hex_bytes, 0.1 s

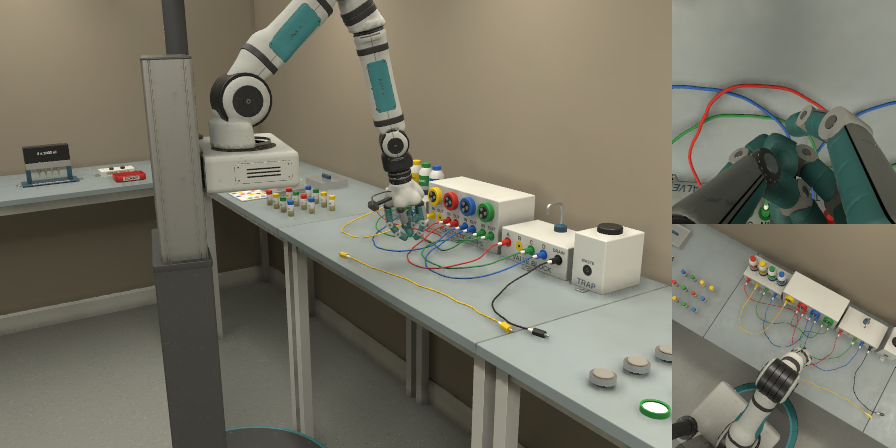R 181 497 1645, 18 98 9, 33 -15 93, 19, tips 0 30 92, 15 -5 146, -3 -8 132, 7 -11 111, -16 -5 146. Base. Camera 578, -1 27 96, 100 3 0

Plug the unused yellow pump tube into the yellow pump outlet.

85F7E07F983C849928DAE800800800800800800800800800800800800800800800800800800
